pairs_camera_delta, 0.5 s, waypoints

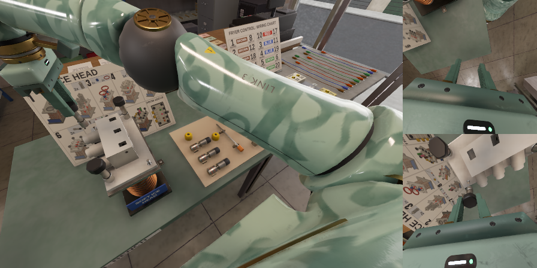R -327 -67 380, 0 64 77, 32 73 -61, 29. L -404 90 168, 0 65 76, 3 76 -65, 40. Base. Camera 516, 0 -65 -76

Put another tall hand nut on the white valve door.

R: position x=+13 y=+0 z=+9 rotation rx=-0.2 ry=+0.0 rz=+0.0 grip=-10 | L: position x=+0 y=+0 z=+0 | base forward=+0 left=+0 turn_left=+0.0
